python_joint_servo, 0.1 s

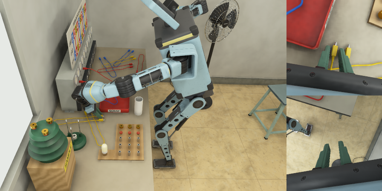R joints 99 145 -104 128 98 -55 -53, 108 -552 102, 22 12 -97, 49 -87 0, 22. L joints 106 33 -111 57 113 -91 -151, 510 312 17, -50 -6 -86, -14 99 1, 22. Torso joints 425. Base. Camera 313 1429 1117, -4 -77 -64, -100 1 6
right.servo_j([1.734, 2.534, -1.820, 2.242, 1.712, -0.956, -0.929])
right.gripper.move(0.022)
left.servo_j([1.852, 0.580, -1.937, 1.003, 1.977, -1.595, -2.642])
left.gripper.move(0.022)
torso.move(0.425)
base.move(0.000, 0.000, 0.000)

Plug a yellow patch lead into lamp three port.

left.gripper.move(0.000)
